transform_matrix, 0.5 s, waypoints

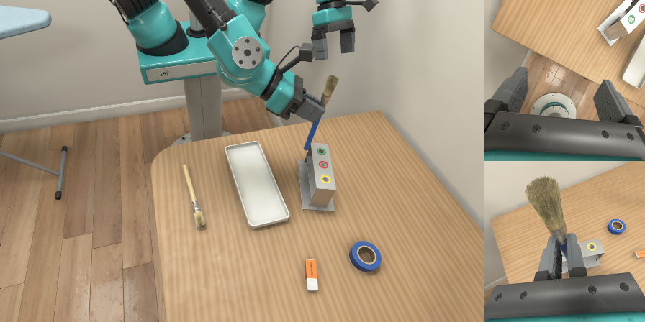R 674 108 995, 48 78 -40, 87 -47 13, 12. L 465 277 989, 54 7 -84, 26 -96 9, 94. Camera 1055 -198 1390, -58 23 -78, 31 95 5
right matrix: 0.085 0.872 0.482 0.674 0.417 -0.470 0.778 0.108 0.905 0.135 -0.403 0.995; gripper: 0.012
left matrix: 0.801 0.264 0.537 0.465 0.272 -0.960 0.067 0.277 0.533 0.093 -0.841 0.989; gripper: 0.094

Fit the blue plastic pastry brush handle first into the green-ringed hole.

right matrix: 0.196 0.822 0.534 0.683 0.290 -0.569 0.769 0.144 0.937 0.004 -0.350 0.987; gripper: 0.000
left matrix: 0.801 0.264 0.537 0.465 0.272 -0.960 0.066 0.277 0.533 0.093 -0.841 0.989
